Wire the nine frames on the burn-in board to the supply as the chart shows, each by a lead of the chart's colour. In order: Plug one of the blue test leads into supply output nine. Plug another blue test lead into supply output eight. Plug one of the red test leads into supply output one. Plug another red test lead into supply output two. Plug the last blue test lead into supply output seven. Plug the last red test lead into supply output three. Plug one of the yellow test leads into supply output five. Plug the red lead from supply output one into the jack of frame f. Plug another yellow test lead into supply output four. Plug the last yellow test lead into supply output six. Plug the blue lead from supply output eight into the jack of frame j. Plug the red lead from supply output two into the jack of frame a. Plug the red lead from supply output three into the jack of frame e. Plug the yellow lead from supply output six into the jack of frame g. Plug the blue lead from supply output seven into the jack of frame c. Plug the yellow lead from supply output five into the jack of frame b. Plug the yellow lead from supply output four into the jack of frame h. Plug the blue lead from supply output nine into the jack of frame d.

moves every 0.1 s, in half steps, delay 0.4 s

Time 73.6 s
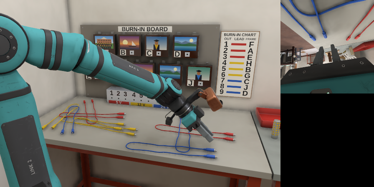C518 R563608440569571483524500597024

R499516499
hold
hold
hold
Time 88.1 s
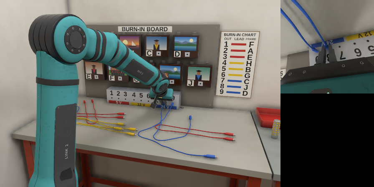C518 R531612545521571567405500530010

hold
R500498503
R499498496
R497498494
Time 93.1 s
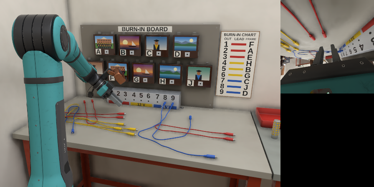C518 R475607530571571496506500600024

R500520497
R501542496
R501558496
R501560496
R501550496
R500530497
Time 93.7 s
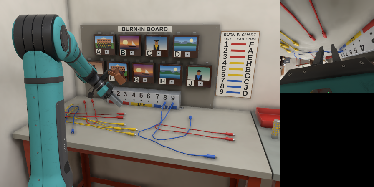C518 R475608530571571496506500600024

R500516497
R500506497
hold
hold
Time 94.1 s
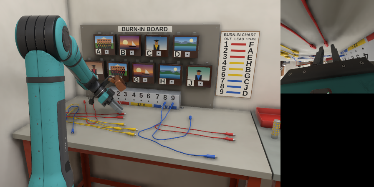C518 R475617530571570496506500600024

R500498497500498500476
hold
hold
R501498499500500500500
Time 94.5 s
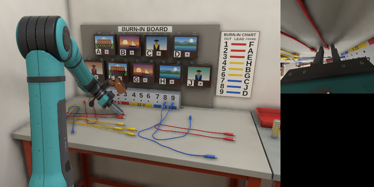C518 R475619530571571496506500600024

hold
hold
hold
hold
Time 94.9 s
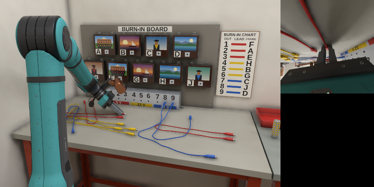C518 R475619530571570496505500600010

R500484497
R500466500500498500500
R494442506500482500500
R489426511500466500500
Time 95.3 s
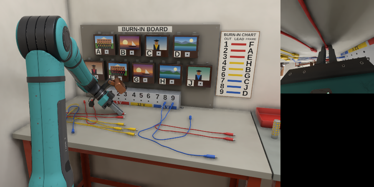C518 R475619530571570496506500600010

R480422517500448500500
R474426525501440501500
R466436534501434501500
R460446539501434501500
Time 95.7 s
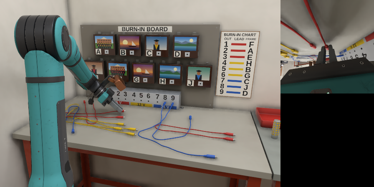C518 R474614531571570499501500600011

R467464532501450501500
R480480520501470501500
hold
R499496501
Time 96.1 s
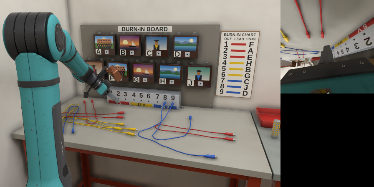C518 R470603535567571521470501595000

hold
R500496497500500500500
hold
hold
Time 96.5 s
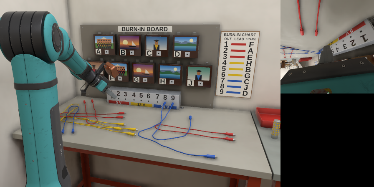C518 R467600539562571532454500589000

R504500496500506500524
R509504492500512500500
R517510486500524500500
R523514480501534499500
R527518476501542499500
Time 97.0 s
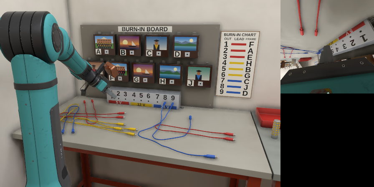C518 R467600539562571532454500589000

R529522475501546499500
R527520476500542500500
R523516480500538500500
R519512485499528499500
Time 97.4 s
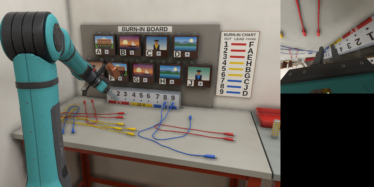C518 R469602537566571524466500594024

R514508489499522499500
R510504490499516499500
R507502493500510500500
R504500493500506500500
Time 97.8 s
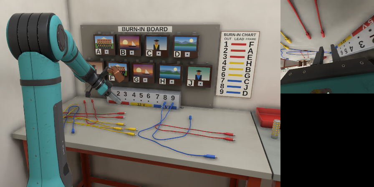C518 R473605533570571509487500599024

hold
hold
R501498499
hold
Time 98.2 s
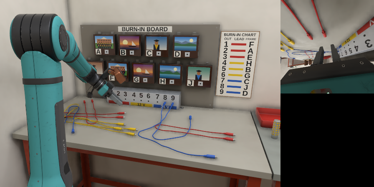C518 R475606532571571503496500600024

hold
R500508497
R500522497
R500544497
R501560499
R501560499
R501550499
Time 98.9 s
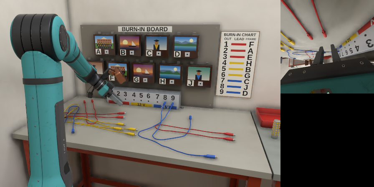C518 R475606532571571502497500600024

R500532497
R500518497
hold
hold
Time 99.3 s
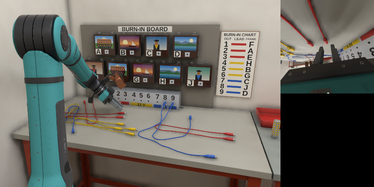C518 R475615532571571502497500600024

hold
R500498497500500500476
hold
hold
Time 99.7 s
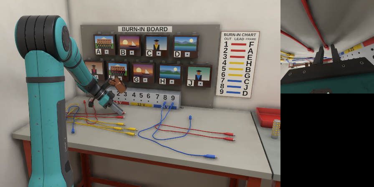C518 R475619532571570502497500600024

hold
hold
hold
R501484499
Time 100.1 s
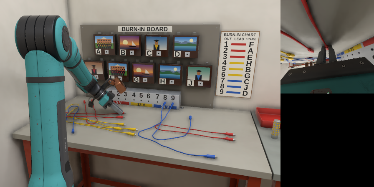C518 R475619532571570502497500600010

R499468499501498501500
R494444503501484501500
R487426507501468501500
R480420514500452500500
R473422518500444500500
R464432526500440500500
R459440532501438501500
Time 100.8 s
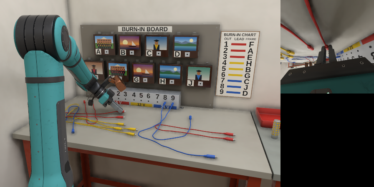C518 R475616532571571503495500600010

R454448539501436501500
R450456543501436501500
R449464550503436500500
R448474556503436500500
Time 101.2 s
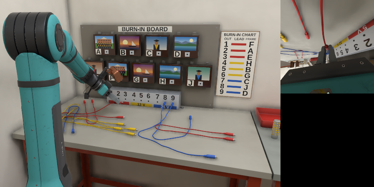C518 R471604535567571522468501595010

R453488560503436500500
R457500562503436500500
R464514563503438500500
R472526561503442500500
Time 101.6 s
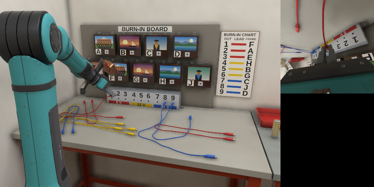C518 R463597542556571543438500579010

R484532555503450500500
R494534548503462500500
R501530538503476500500
R504522527
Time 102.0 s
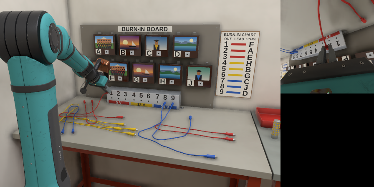C518 R456596552538571560415501553010

R504514516
hold
R501502501
hold
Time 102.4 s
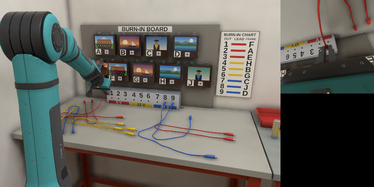C518 R454602560523570568405500532010

hold
R500506500500498500500
R501514501
R501526504
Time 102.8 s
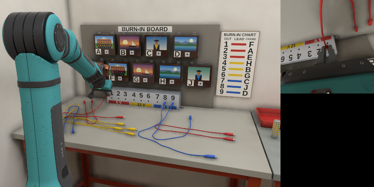C518 R455604562522569569405500530010

R504534507500498500500
R504534510
R506530511
R506520511
R506510511
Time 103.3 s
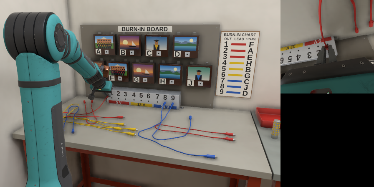C518 R455606563521569569404500529010

R504502513
R504498513
R506498514
R507498516
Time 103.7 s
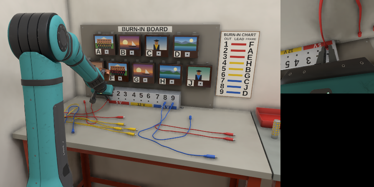C518 R455611565521570569404500529010

R505498520
R508498523
R507498521
R507498521
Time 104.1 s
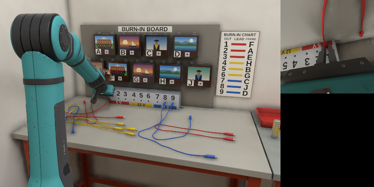C518 R456612567521570569404500529010

hold
hold
hold
R501498504
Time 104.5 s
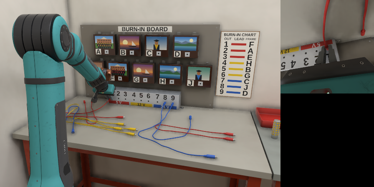C518 R457612569521570568404500529010

R499498496
hold
R499498496
R499498496
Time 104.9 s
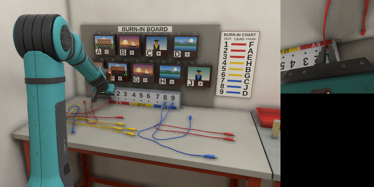C518 R457612569520571567404500529010

hold
hold
R499498496500500500514
hold
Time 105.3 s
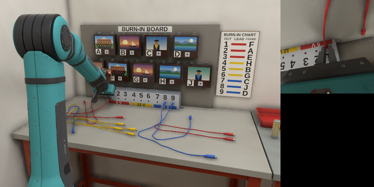C518 R457612569521570569404500529010

hold
hold
R500490494
R496476487
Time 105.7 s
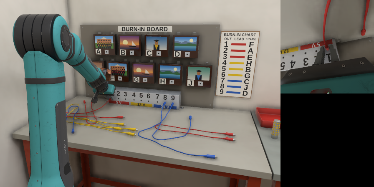C518 R457612569521569569404500529024

R485458481500492500500
R468438478500482500500
R446432485500470500500
R425434498499460501500
R405448515499452501500
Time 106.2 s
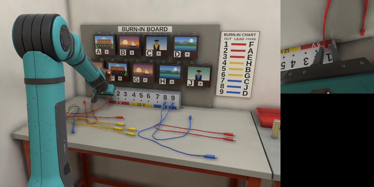C518 R456611568521570569404500529024

R392460533499446501500
R391478548499444501500
R403500564499444501500
R426522567500450503500
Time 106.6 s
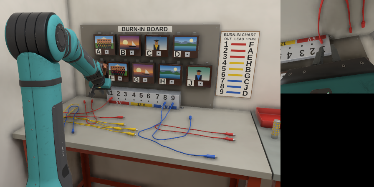C518 R449602566512570571401501516024

R453538557501458501500
R474544539501470501500
R488540523
R496528510
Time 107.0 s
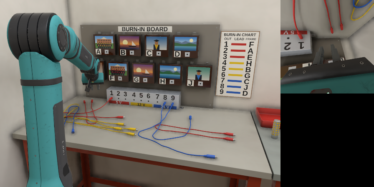C518 R433597573492571570401501488024

R499518501
hold
R500502497
hold
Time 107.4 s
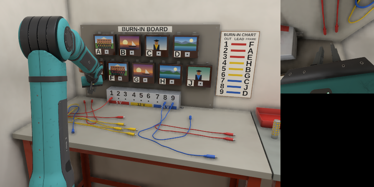C518 R427604581478571567405500469024

hold
hold
R501506499500502500500
R501514499500506500500
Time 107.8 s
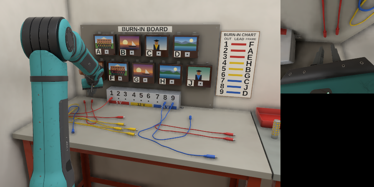C518 R427607581478571567405500468024

R500526497500516500500
R501532496500522500500
R501536496500526500500
R500540497500524500500
R500540497
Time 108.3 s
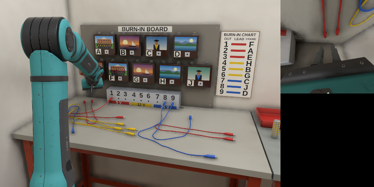C518 R427608581478571567405500469024

R500536497
R501526496
R500516497
hold
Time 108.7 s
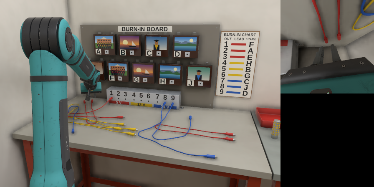C518 R427614581487571569402500481024

hold
hold
R501500499500500500476
hold
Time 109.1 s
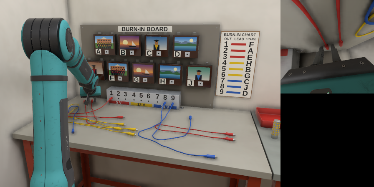C518 R427619581489571570401500484024

hold
hold
hold
hold
R501484496
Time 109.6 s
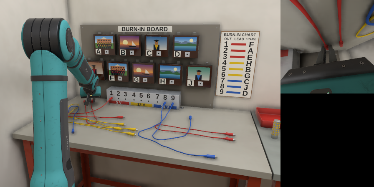C518 R427619581489571570401500485010

R506466492
R521438476
R540416455500502500500
R563408433501512501500
R579412417501524501500
R594428410501538499500
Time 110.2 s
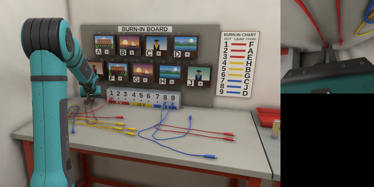C518 R427617581489571570401500484010

R607446409501546499500
R618468418501550499500
R625488433501550499500
R612508460501544499500
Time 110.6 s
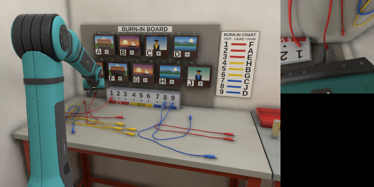C518 R437604571493571571400499491010

R591522487500534497500
R559528506
R535526513499512499500
R517516511
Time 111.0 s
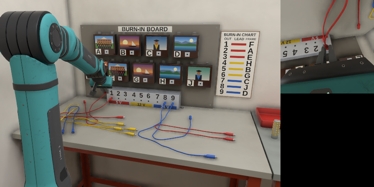C518 R455599558512570570401499517010

hold
R503502503
hold
hold
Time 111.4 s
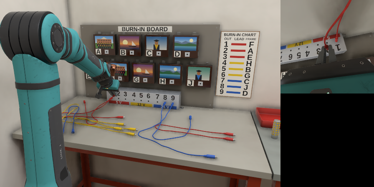C518 R464603559521570568404500529010

hold
hold
R500504500
R500512500
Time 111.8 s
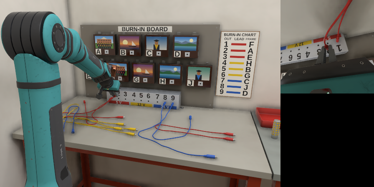C518 R465604560521570568404500529010

R501526504503500500500
R501534507
R504534510
R503528511
R504516513
R504510513
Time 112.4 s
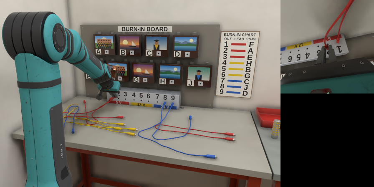C518 R465606560521570568404500529010

R506502514
R504500513
R506496514
R504496516
